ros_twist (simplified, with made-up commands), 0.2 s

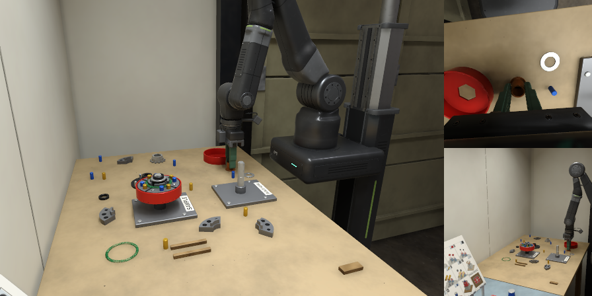R 357 -34 25, 0 0 -100, 1 100 0, 24. Base. Camera 691 882 395, -30 -90 -31, -95 31 1

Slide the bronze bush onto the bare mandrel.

twist: {linear: {x: 0.001, y: 0.005, z: 0.094}, angular: {x: 0.00, y: 0.00, z: 0.00}}
gripper: {position: 0.000}
cmd_vel: {linear: {x: 0.000, y: 0.000}, angular: {z: 0.00}}
